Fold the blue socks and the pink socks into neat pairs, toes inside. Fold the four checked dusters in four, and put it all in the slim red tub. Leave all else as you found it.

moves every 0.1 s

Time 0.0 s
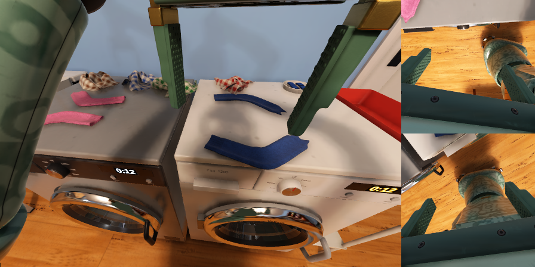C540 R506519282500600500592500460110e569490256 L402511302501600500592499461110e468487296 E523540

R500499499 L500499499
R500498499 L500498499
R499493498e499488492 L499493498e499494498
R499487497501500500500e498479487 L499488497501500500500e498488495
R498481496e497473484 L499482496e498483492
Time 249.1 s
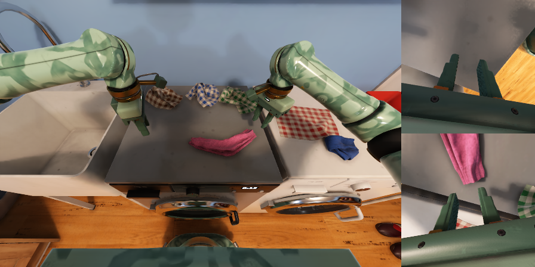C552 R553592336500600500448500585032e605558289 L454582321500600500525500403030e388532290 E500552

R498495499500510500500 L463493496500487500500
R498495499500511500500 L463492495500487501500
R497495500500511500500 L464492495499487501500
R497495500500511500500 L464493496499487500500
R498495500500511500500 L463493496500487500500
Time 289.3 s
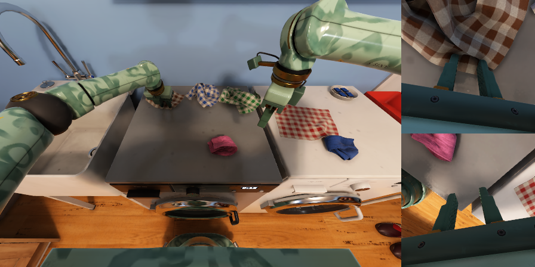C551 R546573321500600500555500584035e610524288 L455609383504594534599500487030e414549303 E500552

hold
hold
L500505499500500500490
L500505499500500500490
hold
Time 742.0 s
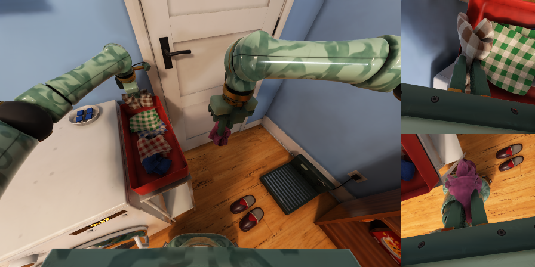C552 R516583317491600497595510529010e592525300 L422596386483591537538541417008e404551299 E500552

hold
hold
L501502498
L501505496
L501509495
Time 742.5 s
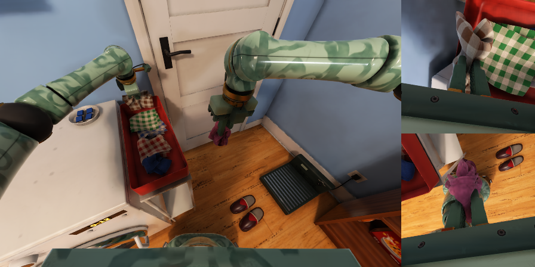C552 R516583317491600497595510529010e591525300 L422597385483591537538541417008e403552298 E500552

L501510494
L502511493
L502511492
L502511493499500499500
L502511494498500499500
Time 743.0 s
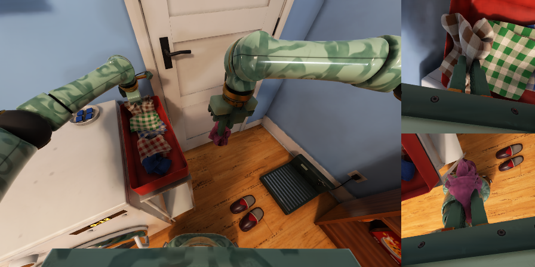C552 R516583317491600497595510529010e591525300 L423604382484592536538540417008e401555296 E500552

L503511494498500499500
L503511494498500499500
L503510493497500499500
L503509492496500498500
L504509491495500498500
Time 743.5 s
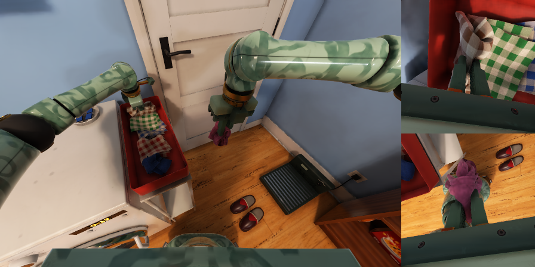C552 R516583317491600497595510529010e591525300 L425609379486594532539535415008e401557296 E500552

L504508491495500498500
L504507492496500498500
L503506493497500498500
L502504495498500499500
L501503497498500500500
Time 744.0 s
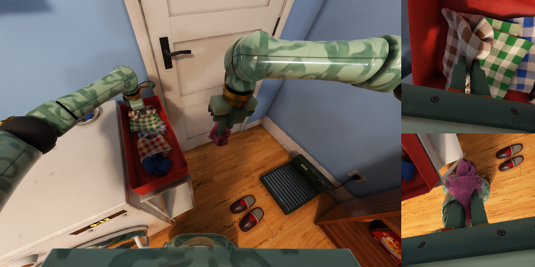C552 R516583317491600497595510529010e592525300 L426613375489596525540528412008e402559295 E500552

L501501498
hold
hold
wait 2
L501499497499500499500
L503498493498500498500
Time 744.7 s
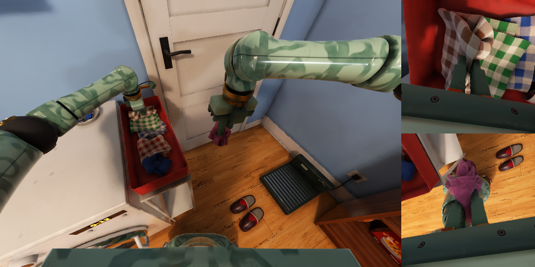C552 R516583317491600497595510529010e591525300 L427613374489597523540526412008e402559296 E500552

L504497490496500498500
L505497488495500498500
L506496487494500498500
L506497486494500497500
L506498487495500497500
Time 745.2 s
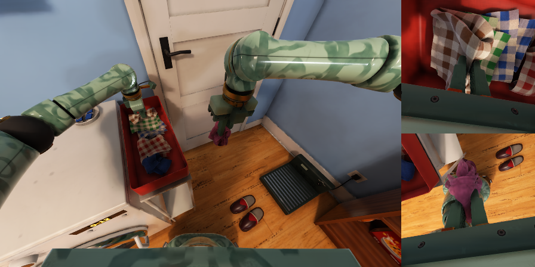C552 R516583317491600497595510529010e591525300 L430612368494599514541516410008e401558295 E500552

L505500487495500498500
L505501486495500498500
L506502486496500498500
L506502488496500498500
L504501490497500499500
